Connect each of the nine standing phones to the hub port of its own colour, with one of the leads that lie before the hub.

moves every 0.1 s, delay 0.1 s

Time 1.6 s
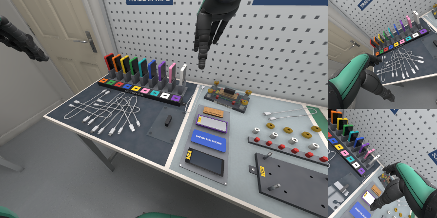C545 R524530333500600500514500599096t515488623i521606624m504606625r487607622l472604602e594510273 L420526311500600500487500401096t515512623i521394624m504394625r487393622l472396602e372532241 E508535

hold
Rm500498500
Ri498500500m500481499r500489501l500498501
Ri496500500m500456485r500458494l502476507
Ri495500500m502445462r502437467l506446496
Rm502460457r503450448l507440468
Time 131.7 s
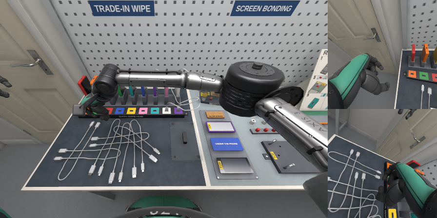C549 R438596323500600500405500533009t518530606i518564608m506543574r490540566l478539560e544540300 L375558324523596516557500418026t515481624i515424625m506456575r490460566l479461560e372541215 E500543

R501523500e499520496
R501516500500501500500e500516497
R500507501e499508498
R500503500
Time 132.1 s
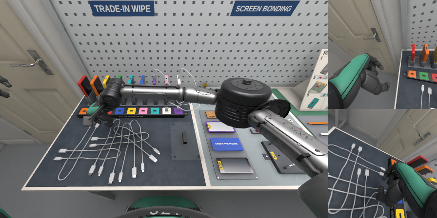C549 R439605323500600499406500533009t518530606i518564608m506543574r490540566l478539560e544549299 L375558324523596516557500418026t515481624i515424625m506456575r490460566l479461560e372541215 E500543

hold
hold
R501506500
R501514500
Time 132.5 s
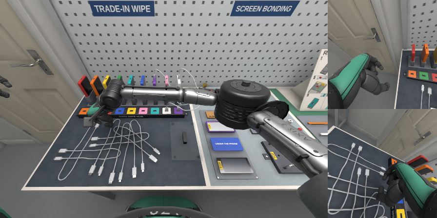C549 R439606323500600500406500533009t518530606i518564608m506543574r490540566l478539560e544550299 L375558324523596516557500418026t515481624i515424625m506456575r490460566l479461560e372541215 E500543

R502522500e500517496
R502525500e500522494
R502525500e500521493
R501522500e499514495
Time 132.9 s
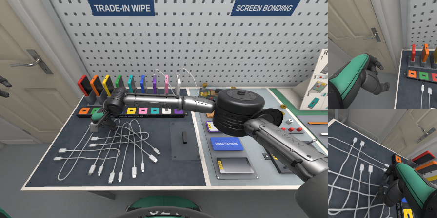C549 R439615322500600499406500533009t518530606i518564608m506543574r490540566l478539560e544555297 L375558324523596516557500418026t515481624i515424625m506456575r490460566l479461560e372541215 E500543

R500519500e498509496
R500516500
R500511500
R500507499
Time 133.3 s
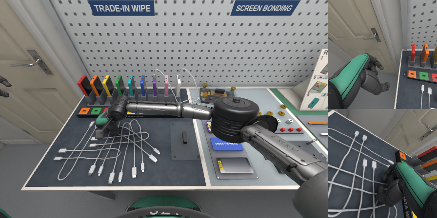C549 R440622323500600500406500533009t518530606i518564608m506543574r490540566l478539560e543560295 L375558324523596516557500418026t515481624i515424625m506456575r490460566l479461560e372541215 E500543

R500503500
R500501500
hold
Rt500501500
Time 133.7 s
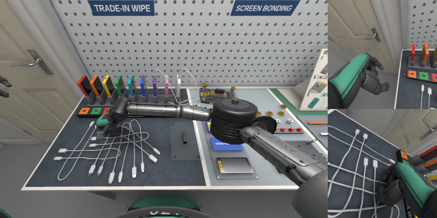C549 R439624323500600500406500533009t518530606i518564608m506543574r490540566l478539560e543561295 L375558324523596516557500418026t515481624i515424625m506456575r490460566l479461560e372541215 E500543

hold
hold
hold
R500502500
R500504500
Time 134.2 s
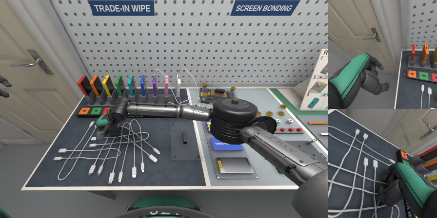C549 R439624323500600500406500533008t518530606i518564608m506543574r490540566l478539560e543561295 L375558324523596516557500418026t515481624i515424625m506456575r490460566l479461560e372541215 E500543

hold
hold
hold
Rt500502500i500497500
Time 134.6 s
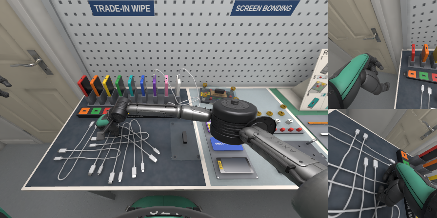C549 R439624323500600500406500533008t518531606i518564607m506543574r490540566l478539560e543561295 L375558324523596516557500418026t515481624i515424625m506456575r490460566l479461560e372541216 E500543

Rt500504500i500495500
hold
Rt500504500i501496500
Ri501496500
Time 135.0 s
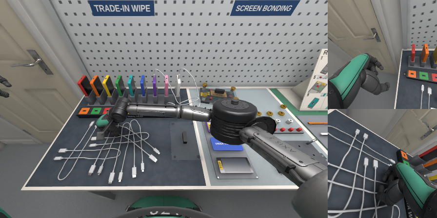C549 R439624323500600500406500533004t518533606i518560607m506543574r490540566l478539560e543561295 L375558324523596516557500418026t515481624i515424625m506456575r490460566l479461560e372541216 E500543

Ri501496500
Rt500502501i500496501
Rt500503501i500496501
Ri500496500
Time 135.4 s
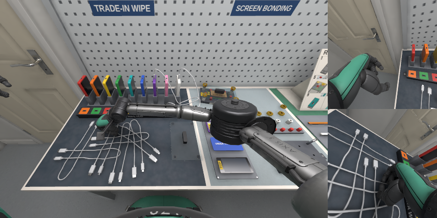C549 R439624323500600500406500533000t518535606i519556607m506543574r490540566l478539560e543561295 L375558324523596516557500418026t515481624i515424625m506456575r490460566l479461560e372541215 E500543

Rt500503500i501496500
Rt500503500i501496500
Rt499504500i500496500
Ri500496499
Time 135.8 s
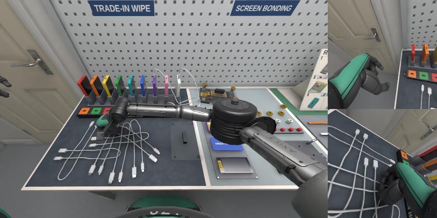C549 R439624323500600500406500533000t518538606i520552608m506543574r490540566l478539560e543561295 L375558324523596516557500418026t515481624i515424625m506456575r490460566l479461560e372541216 E500543

Rt500501499i500499499
Rt500504497i501496497m500500498r500500498l501500498
Rt500505497m500500497r500500497
Rt500505498m500500497r500500497l501500497
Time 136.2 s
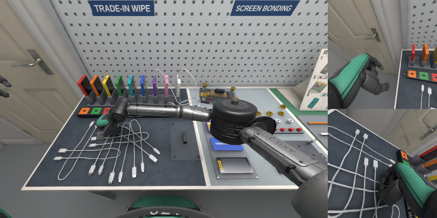C549 R439624323500600500406500533000t518538606i519551608m506544574r490540566l479539559e543561295 L375558324523596516557500418026t515481624i515424625m506456575r490460566l479461560e372541216 E500543

Rm500500497r500500497l501500497
Rm500500497r500500497
Rm500500497r500500497l500500498
Rm500500497r500500497l500500498
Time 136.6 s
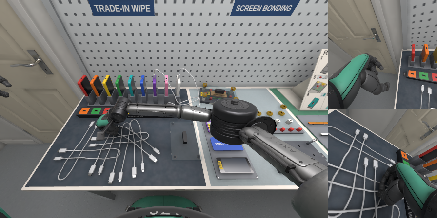C549 R439624323500600500406500533000t518538606i520551607m506544569r490540562l479539556e543561295 L375558324523596516557500418026t515481624i515424625m506456575r490460566l479461560e372541216 E500543

R501502500m500500497l500501498
R501499500m500500497r500501498
R501496500m500501498l500501499
R500492500r500501499l500501499
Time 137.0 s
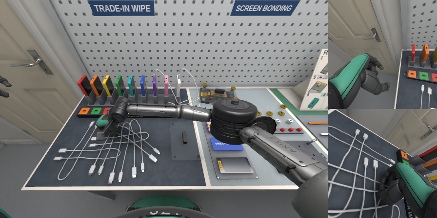C549 R439624322500600500406500533000t518538607i520551608m506544566r490540559l479540553e543561295 L375558324523596516557500418026t515481624i515424625m506456575r490460566l479461560e372541215 E500543

R500489500r500501499
R500486499
R499484498r499501499
R494479493500501501500
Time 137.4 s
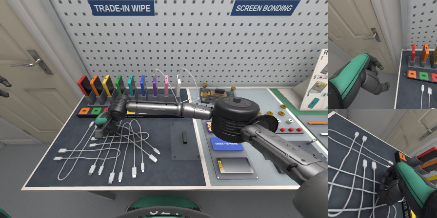C549 R439620322500600500406500533000t518538607i519551608m506545564r490542558l479541552e543559295 L375558324523596516557500418026t515481624i515424625m506456575r490460566l479461560e372541215 E500543

R489475487501502502500
R484469482501503503500e494487503
R482464479501504503500
R481459478501504503500
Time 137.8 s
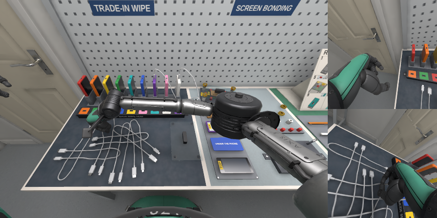C549 R435610318498600501407497536000t518538607i519551608m506545564r490542557l478541552e543556296 L375558324523596516557500418026t515481624i515424625m506456575r490460566l479461560e372541215 E500543

R482457479501505503500
R483455481501506503500
R484454483501507503500e487473503
R486453486502507504500e489463504
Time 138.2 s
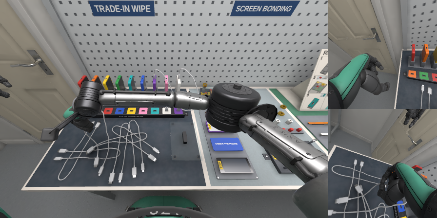C549 R428593310493600503410493542000t518538607i519551608m506545564r490542557l478541552e538550297 L375558324523596516557500418026t515481624i515424625m506456575r490460566l479461560e372541215 E500543

R489451489502506504500e491455503
R494450495502506504500e497453502
R499450499502505504500e500453500
R503451504502505504500e505453498
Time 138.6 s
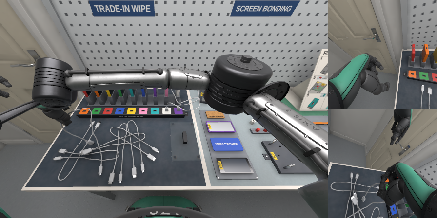C549 R423573306488599507415486550000t518538607i519551608m506545564r490542557l478541552e534533298 L375558324523596516557500418026t515481624i515424625m506456575r490460566l479461560e373541215 E500543

R504449507503504504500e508448495
R505451508503504503500e509450491
R505450507503504503500e507459490
R505450508502504504500e508464489
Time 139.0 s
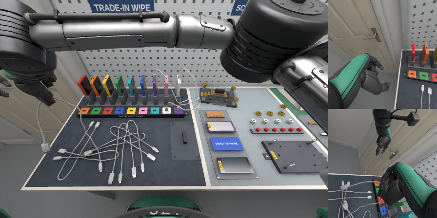C549 R424553309483598512419479555000t518538607i519551608m506545564r490542557l478541552e537513296 L375558324523596516557500418026t515481624i515424625m506456575r490460566l479461560e372541215 E500543

R505451508502504504500e508465487
R505453508502504504500e506464484
R504457507503504503500e505470485
R504462507502504503500e504477487
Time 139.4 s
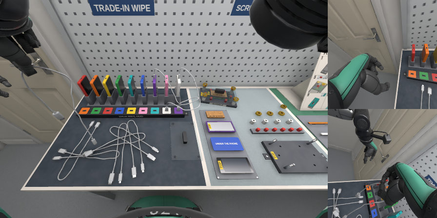C549 R425533312479596516424473559000t518538607i519551608m506545564r490542557l478541552e540498291 L375558324523596516557500418026t515481624i515424625m506456575r490460566l479461560e372541215 E500543

R503468505502503502500e503479487
R503474505502502502500e502484489
R502478504e501490493
R502484503501501501500
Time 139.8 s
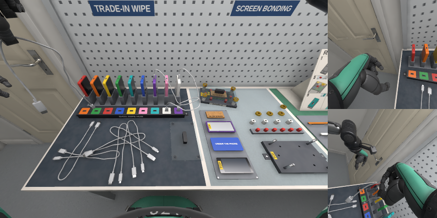C549 R427519315476595520427469561000t518538607i519551608m506545564r490542557l478541552e541490286 L375558324523596516557500418026t515481624i515424625m506456575r490460566l479461560e372541215 E500543

R501488501501501501500
hold
hold
hold
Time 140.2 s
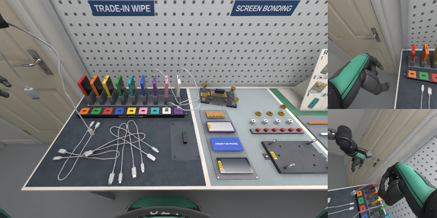C549 R427514315475594522428467562000t518538607i519551608m506545564r490542557l478541552e541488285 L375558324523596516557500418026t515481624i515424625m506456575r490460566l479461560e372541215 E500543

hold
hold
hold
R500500500
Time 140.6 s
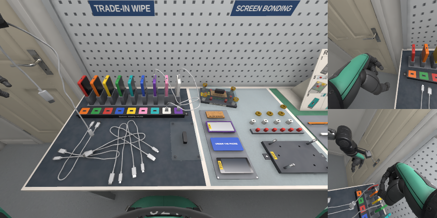C549 R427514315475594522428467562000t518538607i519551608m506545564r490542557l478541552e541488285 L375558324523596516557500418026t515481624i515424625m506456575r490460566l479461560e372541215 E500543

hold
hold
hold
hold
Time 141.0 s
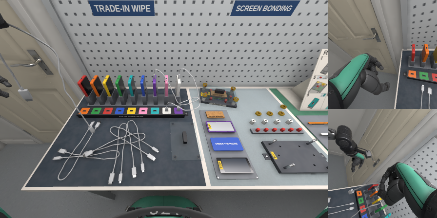C549 R427514315475594522428467562000t518538607i519551608m506545564r490542557l478541552e541488285 L375558324523596516557500418026t515481624i515424625m506456575r490460566l479461560e372541215 E500543

hold
hold
hold
hold
